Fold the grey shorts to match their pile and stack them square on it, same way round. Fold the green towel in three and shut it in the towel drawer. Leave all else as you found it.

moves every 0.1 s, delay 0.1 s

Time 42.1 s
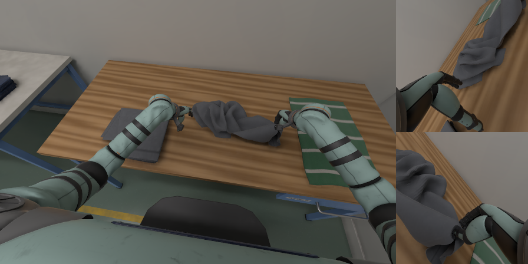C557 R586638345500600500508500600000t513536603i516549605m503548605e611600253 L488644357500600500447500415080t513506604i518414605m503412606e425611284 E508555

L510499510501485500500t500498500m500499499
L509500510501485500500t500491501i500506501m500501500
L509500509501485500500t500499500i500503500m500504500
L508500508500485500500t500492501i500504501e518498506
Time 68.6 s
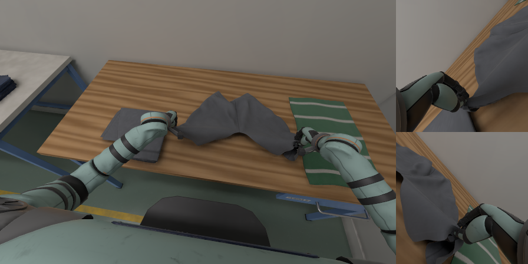C557 R602642327502599512517488598000t514535603i517547605m503547605e616602227 L476641348502599512483512402000t509460601i517455604m502452606e414612274 E508555

R495515474496500500500 L496515474496500501500e495504482
R495515474497500500500 L497515474496500501500
R494514474497500501500 L497515474497500500500
R495514474497500501500 L497515473497500500500
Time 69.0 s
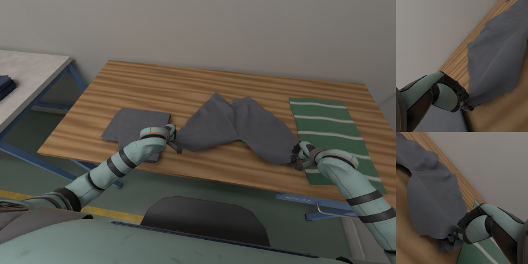C557 R600649316501600507517493598000t514535603i517547605m503547605e614602218 L475649337501600507483507402000t509460601i517455604m502452606e411614266 E508555

R495514473497500500500 L498514473496500501500
R495514473496500500500 L498514473496500501500
R495513475496500501500 L497513474497500501500
R497507484 L498507484498500500500
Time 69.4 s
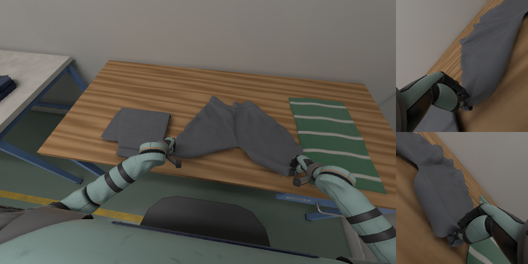C557 R598657304501600502517498599000t514535603i517547605m503547605e612602209 L474656325500600502484502401000t509460601i517455604m502452606e410616257 E508555

L499501495
hold
hold
hold
